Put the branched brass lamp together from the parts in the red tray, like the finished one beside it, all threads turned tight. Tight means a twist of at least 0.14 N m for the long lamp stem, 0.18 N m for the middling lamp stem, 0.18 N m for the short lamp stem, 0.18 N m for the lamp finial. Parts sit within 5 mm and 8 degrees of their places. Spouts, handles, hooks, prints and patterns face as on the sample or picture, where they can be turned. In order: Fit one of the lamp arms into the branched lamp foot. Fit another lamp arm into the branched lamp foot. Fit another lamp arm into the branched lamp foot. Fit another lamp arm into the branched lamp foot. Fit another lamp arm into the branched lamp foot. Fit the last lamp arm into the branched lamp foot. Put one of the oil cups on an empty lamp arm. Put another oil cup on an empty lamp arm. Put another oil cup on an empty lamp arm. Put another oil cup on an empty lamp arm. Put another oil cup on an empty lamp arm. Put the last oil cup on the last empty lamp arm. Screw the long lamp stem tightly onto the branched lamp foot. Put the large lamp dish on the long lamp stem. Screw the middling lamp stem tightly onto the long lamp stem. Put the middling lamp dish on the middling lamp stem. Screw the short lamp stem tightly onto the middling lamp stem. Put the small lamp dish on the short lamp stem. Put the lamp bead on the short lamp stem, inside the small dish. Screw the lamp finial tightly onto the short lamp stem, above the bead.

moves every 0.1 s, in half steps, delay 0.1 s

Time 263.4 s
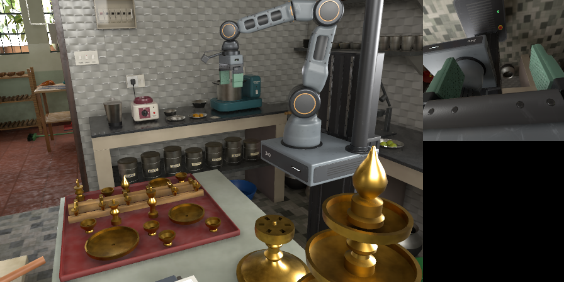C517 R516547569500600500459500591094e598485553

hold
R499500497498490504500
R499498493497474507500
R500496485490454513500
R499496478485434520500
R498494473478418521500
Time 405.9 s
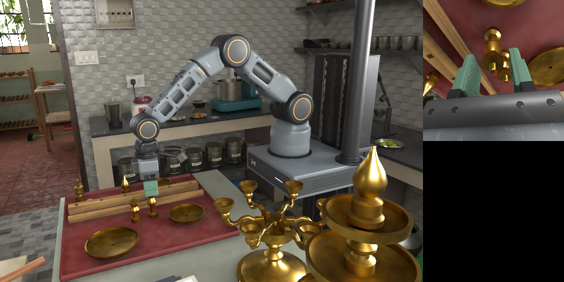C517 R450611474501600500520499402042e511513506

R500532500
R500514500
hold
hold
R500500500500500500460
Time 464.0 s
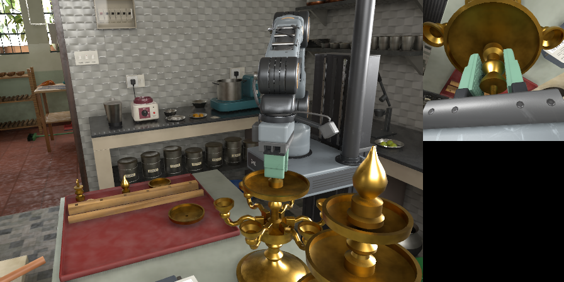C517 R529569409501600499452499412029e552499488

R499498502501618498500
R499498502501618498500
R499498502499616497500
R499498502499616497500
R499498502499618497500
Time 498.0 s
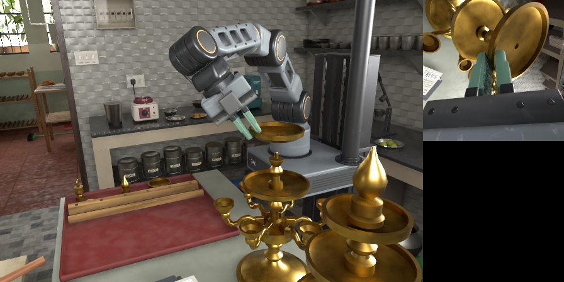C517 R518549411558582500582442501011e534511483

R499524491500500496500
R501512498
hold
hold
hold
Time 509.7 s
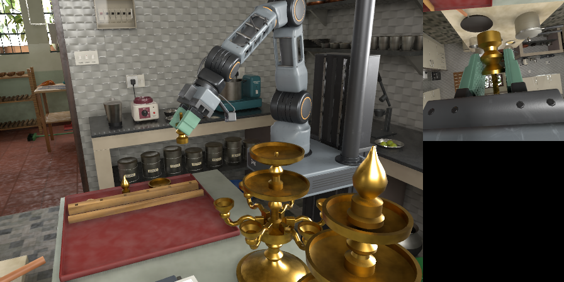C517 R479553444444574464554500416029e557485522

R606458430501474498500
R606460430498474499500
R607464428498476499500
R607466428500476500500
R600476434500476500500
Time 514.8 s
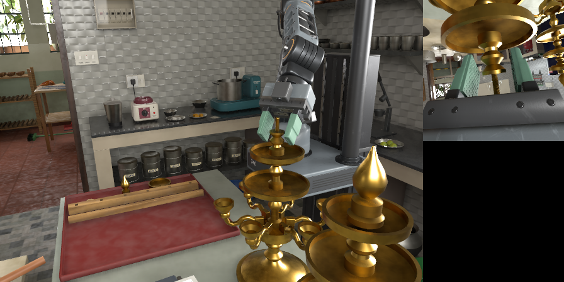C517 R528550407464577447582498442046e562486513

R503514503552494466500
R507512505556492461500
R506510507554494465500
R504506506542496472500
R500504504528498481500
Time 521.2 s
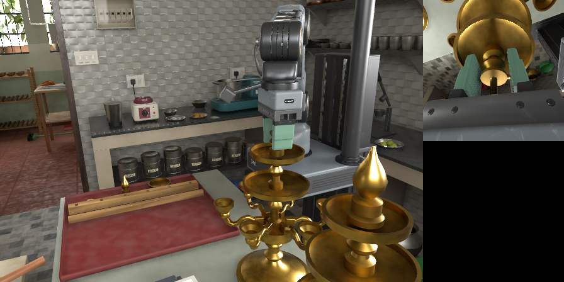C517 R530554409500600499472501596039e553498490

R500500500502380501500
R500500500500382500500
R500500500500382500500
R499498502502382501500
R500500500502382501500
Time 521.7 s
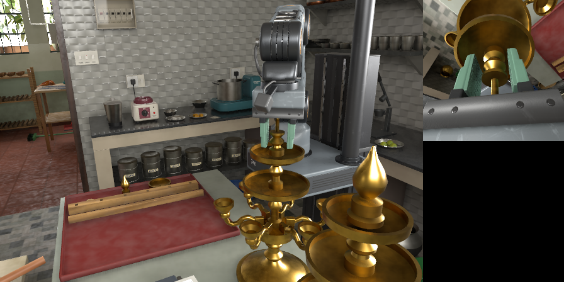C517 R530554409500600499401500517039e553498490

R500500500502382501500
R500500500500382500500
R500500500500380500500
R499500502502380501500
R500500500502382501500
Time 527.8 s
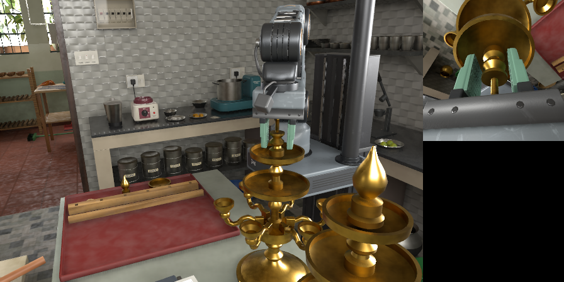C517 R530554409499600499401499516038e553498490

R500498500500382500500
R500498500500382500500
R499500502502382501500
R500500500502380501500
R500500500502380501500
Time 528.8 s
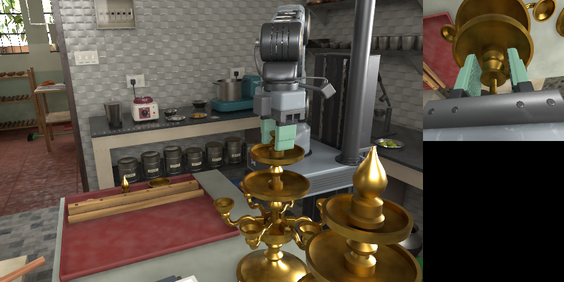C517 R530554409499600499557500418038e553498490

R500500500500430500500
hold
hold
hold
hold
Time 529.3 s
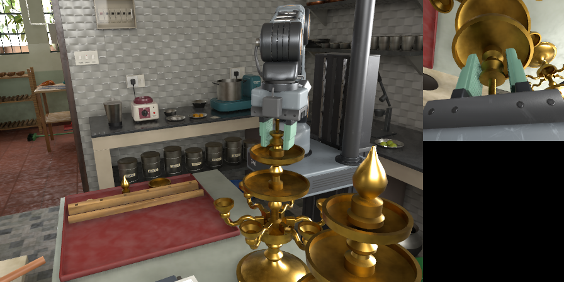C517 R530554409499600499586500448031e553498490

hold
hold
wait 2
R500500500500548500500
R500500500500598500500
R501500498498618499500
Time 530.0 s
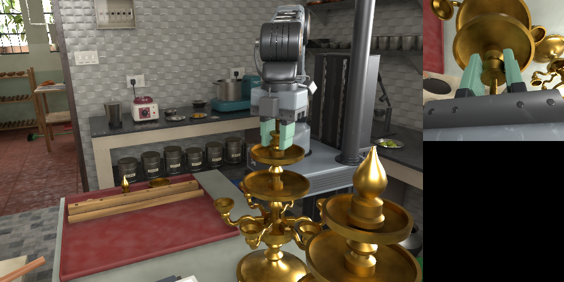C517 R529554409499600499570500429028e553498490

R501500498498618499500
R501500498498618499500
R501500498498620499500
R501500498498618499500
R501500498498618499500
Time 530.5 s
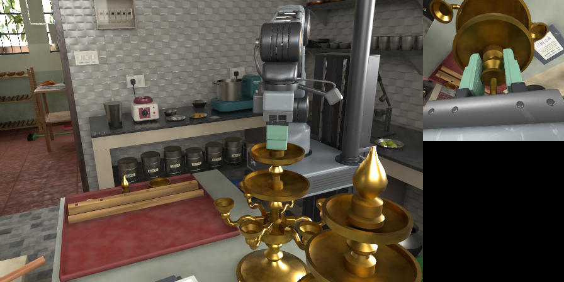C517 R529554409499600500467500406028e553498490

R501500498497618501500
R501500498497618501500
R501500498497618501500
R500500500497620501500
R500500500497618501500
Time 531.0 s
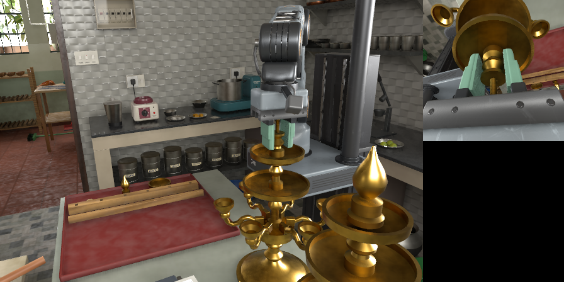C517 R529554409500600500401500488028e553498490

R500500500497618501500
R500500500499620502500
R502500501500620500500
R502500501500618500500
R503500499500618500500
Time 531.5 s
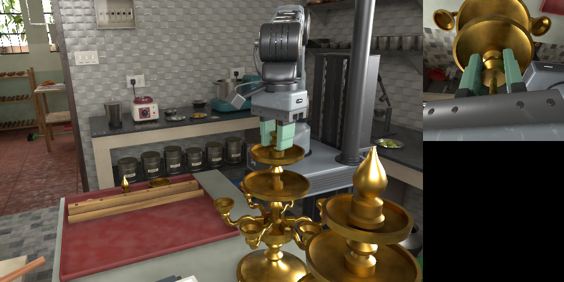C517 R529554409500600500446500584028e553498490

R503500499498618499500
R503500499498618499500
R501500498497618501500
R501500498497618501500
R501500498497618501500
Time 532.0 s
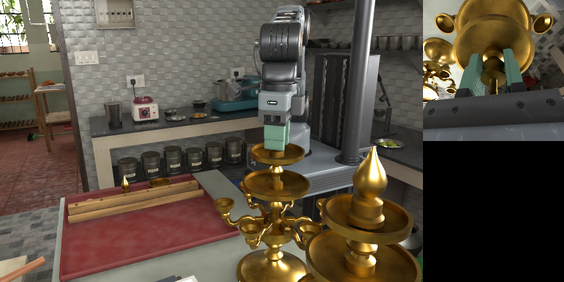C517 R529554409499600500551500586028e553498490

R501500498497618501500
R501500498497620501500
R501500498497612501510
R501500498497570501500
R501500498499516502500
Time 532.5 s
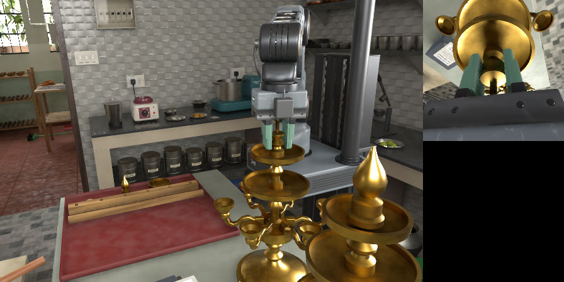C517 R529554409500600500600500499028e553498490

R501500498500454500500
R500500500500406500500
R499500502500386500500
R499498502499382502500
R500500500500382500500
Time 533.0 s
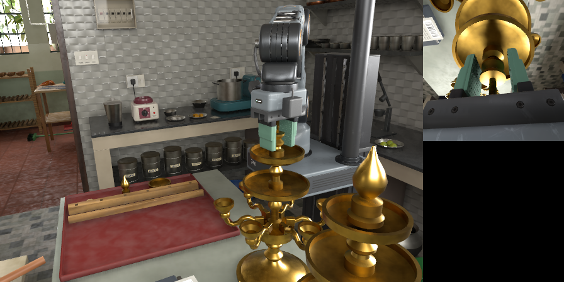C517 R530554409500600499573501568038e553498490

R500500500502382501500
R500500500502380501500
R500500500500380500500
R500500500500382500500
R500500500502382501500
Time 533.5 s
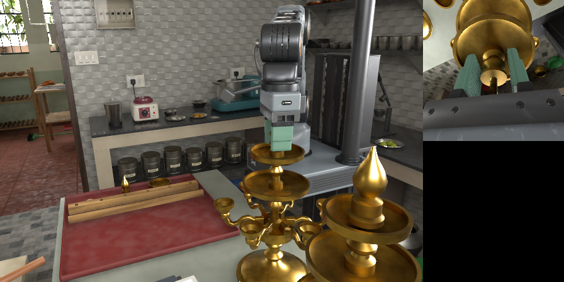C517 R530554409500600499482501598038e553498490

R500500500502382501500
R500500500500382500500
R499500502500382500500
R500498500502382501500
R500500500502382501500
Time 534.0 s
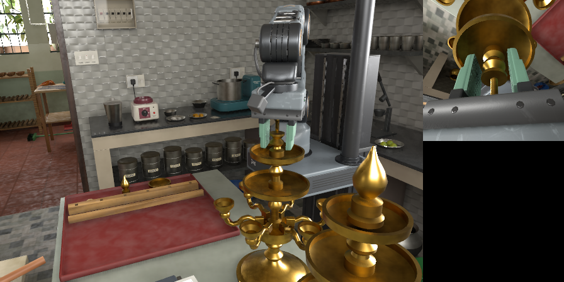C517 R530554409500600499404500528038e553498490

R500500500502380501500
R499500502500380500500
R500500500500382500500
R500500500502382501500
R500500500502380501500
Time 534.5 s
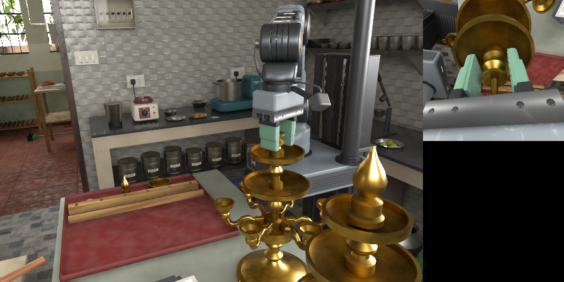C517 R530554409500600499433499426038e553498490

R500500500500380500500
R500500500500382500500
R500498500502382501500
R500498500502382501500
R500500500500382500500
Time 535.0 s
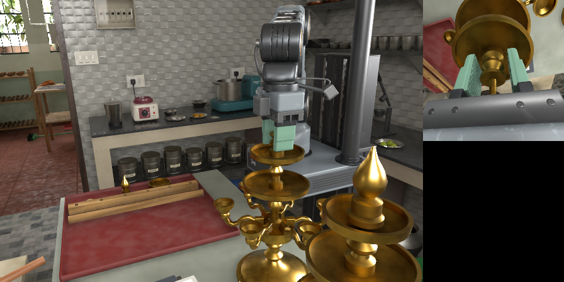C517 R530554409499600500538500407038e553498490

R499500502500390500462
R499500502500430500500
hold
R500500500500496500500
hold
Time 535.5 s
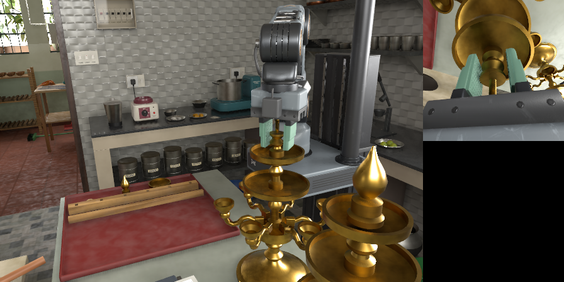C517 R530554409500600499586500449031e553498490

hold
hold
hold
R501500498500550500500
R501500498500600500500
R501500498498618499500
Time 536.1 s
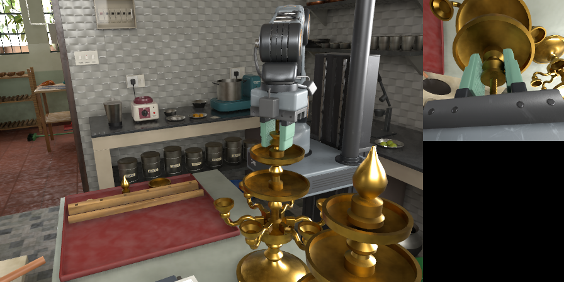C517 R530554409499600500562500422029e553498490

R501500498498620499500
R501500498498620499500
R500500500498618499500
R500500500498618499500
R500500500498620499500
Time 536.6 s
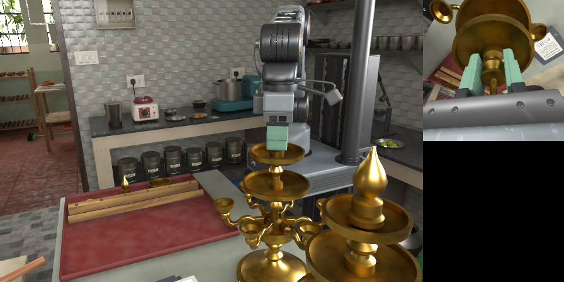C517 R530554409500600500468500405029e553498490

R500500500497620501500
R500500500497620501500
R500500500497618501500
R500500500497618501500
R500500500498618499500
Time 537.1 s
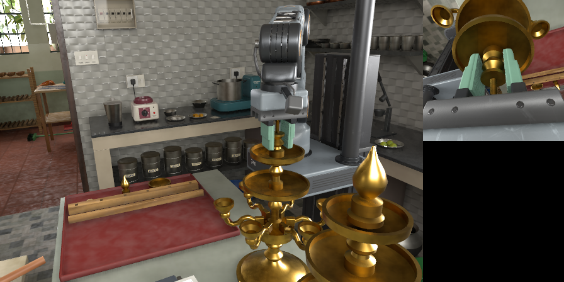C517 R529555409500600500401500488029e553498490

R502500501500620500500
R502500501500620500500
R502500501498618499500
R502500501498618499500
R503500499498618499500
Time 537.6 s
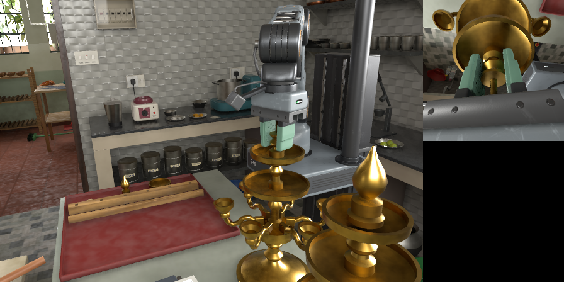C517 R529555409500600500446500584029e553498490

R503500499498618499500
R503500499498618499500
R503500499498620499500
R503500499497620501500
R501500498497618501500
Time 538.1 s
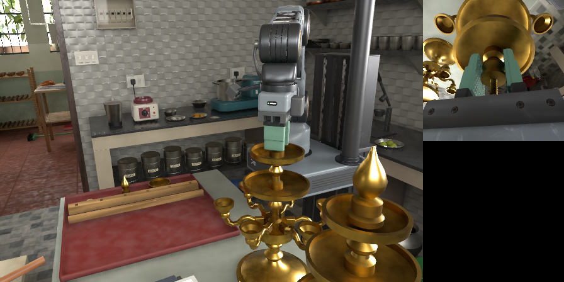C517 R529555409500600500552500586029e553498490

R501500498497618501500
R501500498497620501500
R501500498497610501510
R501500498497570501500
R501500498499518502500
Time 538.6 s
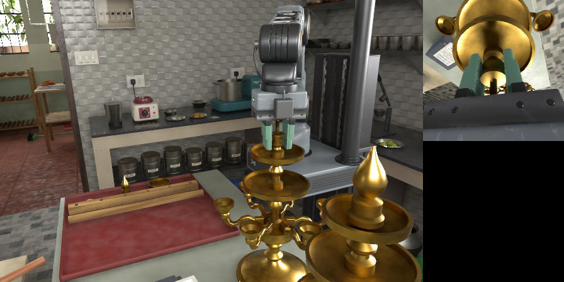C517 R529555409500600500600500498028e553498490

R501500498500460500500
R501500498500418500500
R499500502499400502500
R499498502499396502500
R500498500502394501500
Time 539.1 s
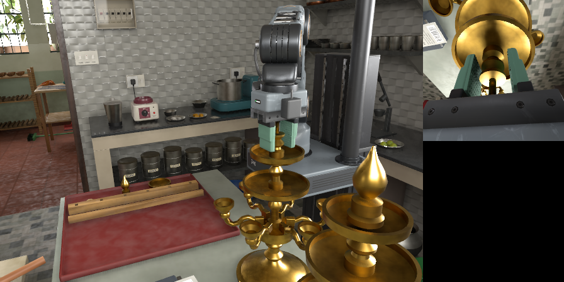C517 R530555409499600499580501560039e553498490

R500500500502394501500
R500502500502396501500
R500500500500396500500
R500500500500396500500
R498500499502396501500
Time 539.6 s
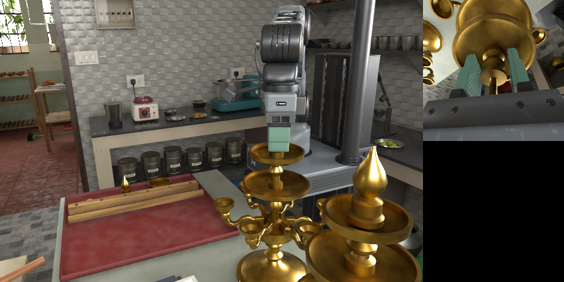C517 R530555409499600499504501600039e553498490

R500498500502396501500
R500500500502396501500
R499500502500396500500
R499500502501396498500
R500498500502396501500
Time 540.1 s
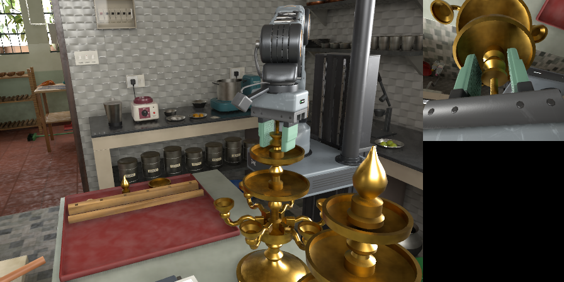C517 R530555409499600499419500559039e553498490

R500500500502402501462
R500500500500438500500
hold
hold
hold
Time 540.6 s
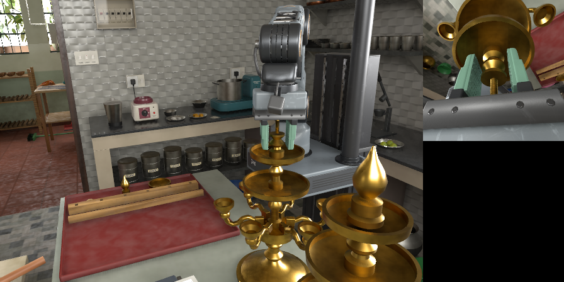C517 R529555409500600499400500506033e553498490

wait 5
R502500501
hold
hold
R502502501500542500500
R502502501500584500500
R502502501500600500500
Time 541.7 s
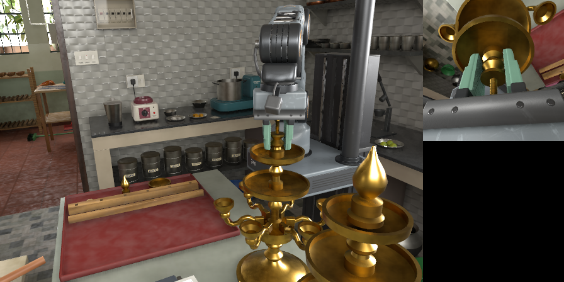C517 R529555409499600499402500518028e553498490

R503502499498602499500
R503502499498602499500
R503502499498602499500
R503502499498602499500
R503502499498602499500
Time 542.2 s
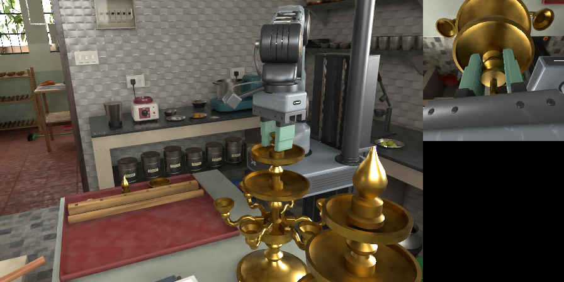C517 R529555409499600500457500590028e553498490

R503502499498604499500
R503502499498600499500
R503502499498584499500
R503502499497564501500
R503502499497556501500
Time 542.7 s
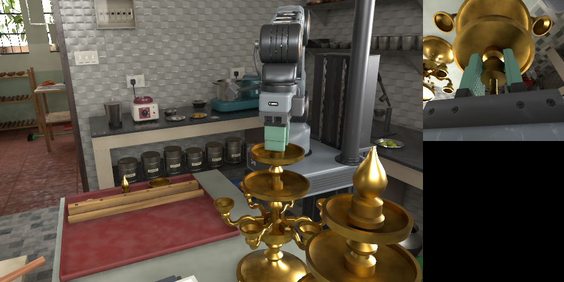C517 R529555409500600500544500590028e553498490

R503502499497556501500
R503502499498556499500
R503500499498552499500
R503500499500534500500
hold
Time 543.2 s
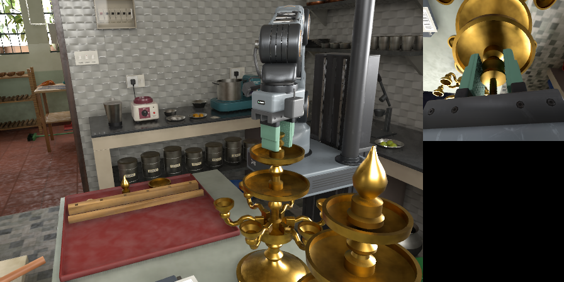C517 R530555409500600499581501558029e553498490

hold
R502500501500504500510
hold
hold
hold
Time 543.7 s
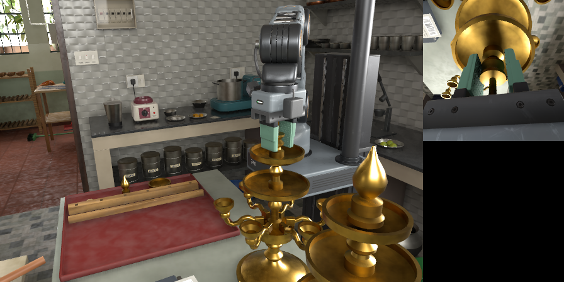C517 R530555409500600500584501554039e553498490

hold
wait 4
R497500501
hold
hold
hold
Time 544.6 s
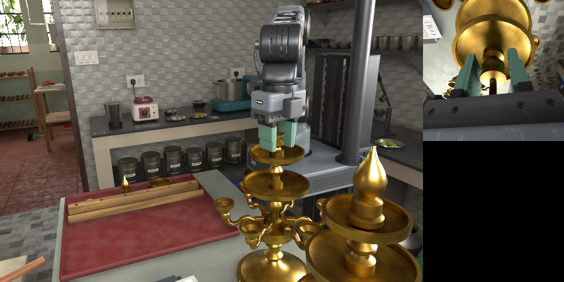C517 R529555409500600500585501553039e553498490

R500480500
R500454500
R498424504
R492414514500500500540
R467452551500500500540
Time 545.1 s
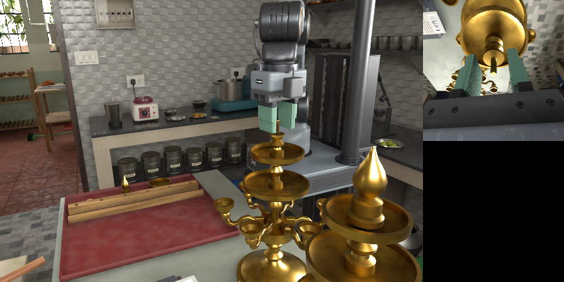C517 R529543410500600499585501553039e553497491

R441500586500502500540
R430530603500502500540
R432540603500502500540
R435546601502500501537
R433548600502500501500
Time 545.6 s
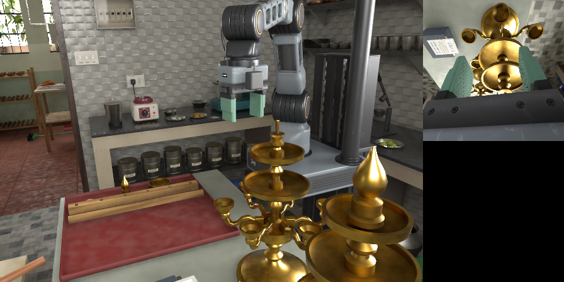C517 R513546433500600499585501552070e552490506

R434550598
R434550598500502500500
R436550599
R434552598502502501500
R435554596
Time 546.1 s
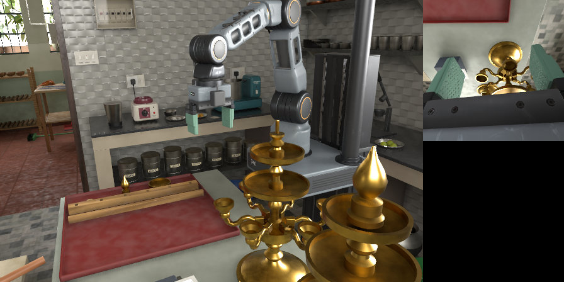C517 R494560459500600499586501551093e551487517

R435554596
R434554598
R435556596500502500500
R435558596
R436560594
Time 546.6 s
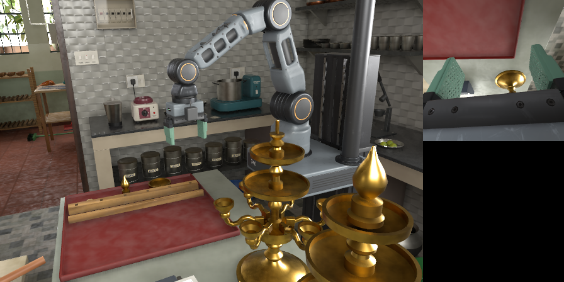C517 R476575485500600499587501550093e544488521

R436562592
R437566591502502501500
R438570589
R439574587
R443580582
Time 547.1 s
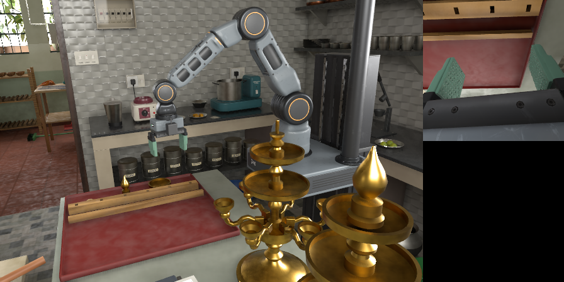C517 R459592510500600499587500549093e529494524

R448588576
R457592560
R469590541
R482572521
R493550506
